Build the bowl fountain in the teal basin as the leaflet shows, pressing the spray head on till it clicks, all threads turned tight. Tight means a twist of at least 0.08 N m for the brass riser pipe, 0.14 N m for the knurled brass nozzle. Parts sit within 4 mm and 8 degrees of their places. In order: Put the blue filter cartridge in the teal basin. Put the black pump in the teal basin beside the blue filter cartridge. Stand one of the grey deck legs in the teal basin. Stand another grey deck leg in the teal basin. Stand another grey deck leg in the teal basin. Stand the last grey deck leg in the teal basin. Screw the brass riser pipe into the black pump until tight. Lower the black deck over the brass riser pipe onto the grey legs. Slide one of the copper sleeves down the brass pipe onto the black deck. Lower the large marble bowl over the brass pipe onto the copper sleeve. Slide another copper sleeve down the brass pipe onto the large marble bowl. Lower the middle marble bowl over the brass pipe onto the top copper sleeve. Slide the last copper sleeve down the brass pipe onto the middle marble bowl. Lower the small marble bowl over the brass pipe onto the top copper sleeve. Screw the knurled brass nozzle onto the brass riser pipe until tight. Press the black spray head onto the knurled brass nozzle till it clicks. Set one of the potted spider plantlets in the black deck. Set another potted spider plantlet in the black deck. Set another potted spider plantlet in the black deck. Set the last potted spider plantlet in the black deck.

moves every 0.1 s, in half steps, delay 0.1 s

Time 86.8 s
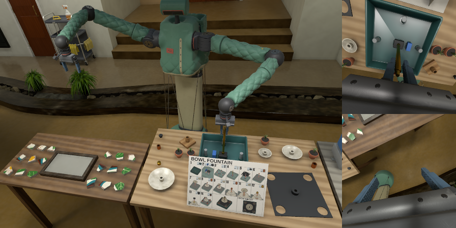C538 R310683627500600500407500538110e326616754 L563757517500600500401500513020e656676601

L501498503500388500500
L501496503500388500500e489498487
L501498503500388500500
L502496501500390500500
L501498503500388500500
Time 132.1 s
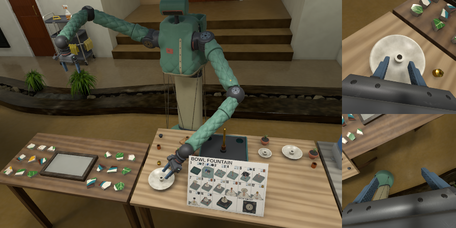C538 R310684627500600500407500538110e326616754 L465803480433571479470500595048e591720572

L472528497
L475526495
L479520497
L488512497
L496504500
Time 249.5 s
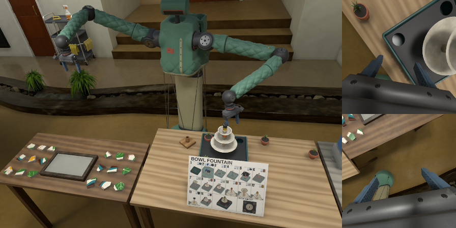C538 R310683627500600500407500538110e326616753 L588773550514597478416500446080e678688632

L631530494
L627536494
L627542494
L617548495
L612552494e505490512
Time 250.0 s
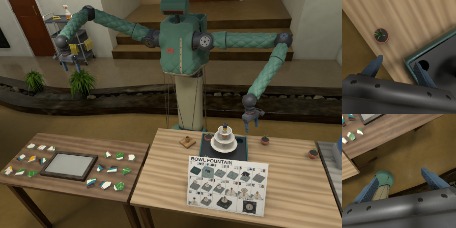C538 R310683627500600500407500538110e326616753 L622783548514597478416500446080e683666642

L593550497
L573542499
L548532501
L530518501
L512506503
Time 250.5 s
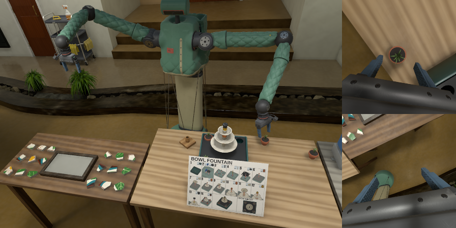C538 R310683627500600500407500538110e326616753 L641795546514597479416500446080e684663644

hold
hold
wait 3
L495496504
hold
hold
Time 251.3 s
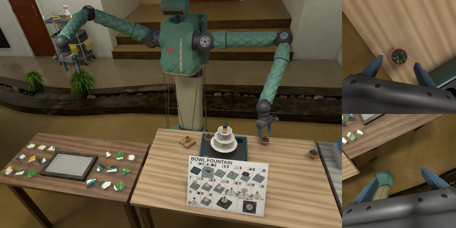C538 R310683627500600500407500538110e326616753 L642795546514597478416500446080e684663644

L499496502
hold
L499500502
L501514498
L503532495
L504542493
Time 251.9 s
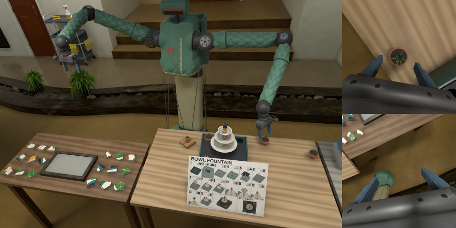C538 R310683627500600500407500538110e326616753 L642798546514597478416500446080e684664644

L504544493
L506534494
L504522498
L503508499
hold
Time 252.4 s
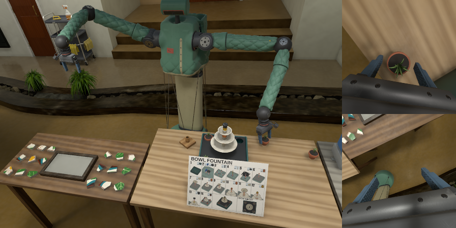C538 R310683627500600500407500538110e326616753 L644807544514597479416500446080e683672641

hold
L498496503498500499472
hold
L499496502
hold
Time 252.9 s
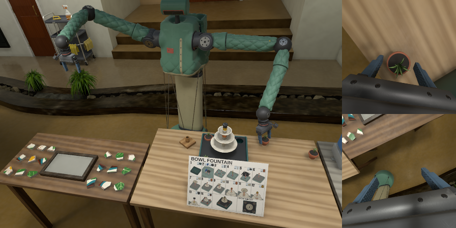C538 R310683627500600500407500538110e326616753 L643807544514596478416500446068e683673641

hold
hold
L499496502500500500495
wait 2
L499476502
L495452501
L481420500
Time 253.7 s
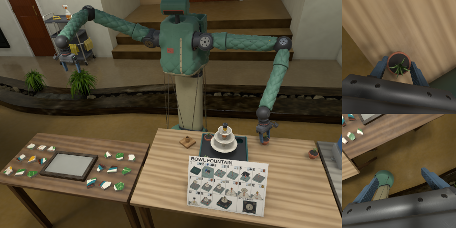C538 R310683627500600500407500538110e326616753 L643805544514597478416500446056e683672641

L463400499
L432398493
L408416487
L388440485
L379460484
